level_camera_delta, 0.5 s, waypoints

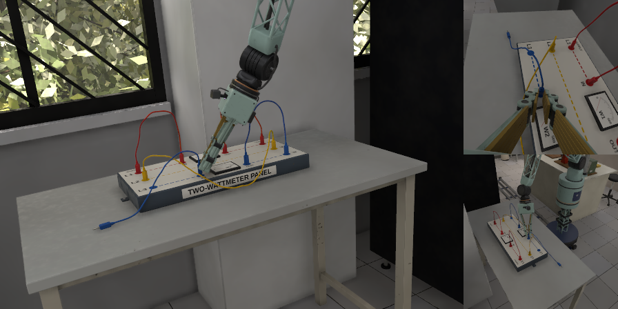R -117 434 1316, -54 84 -5, -11 -1 99, 11. Camera 521, -3 30 95, 100 9 0

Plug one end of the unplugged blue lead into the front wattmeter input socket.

R499518500500500498489
